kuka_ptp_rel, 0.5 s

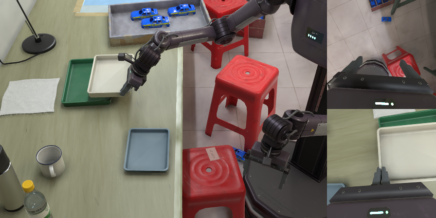R joints 14 39 10 78 -40 -62 72, 577 -560 82, 42 -38 -82, -67 -74 -1, 2. L joints 16 3 -29 96 21 -103 27, 508 86 65, 14 3 -99, 33 -94 1, 110. Torso joints 699. Camera 1280 487 1142, -48 -55 -68, -73 68 -3

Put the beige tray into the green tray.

R: PTP_REL {A1 19.72, A2 3.35, A3 -9.08, A4 -29.78, A5 7.24, A6 12.99, A7 -16.32}
R: GRIP(0.0)
L: PTP_REL {A1 -0.12, A2 0.07, A3 0.04, A4 0.21, A5 0.01, A6 -0.03, A7 -0.04}
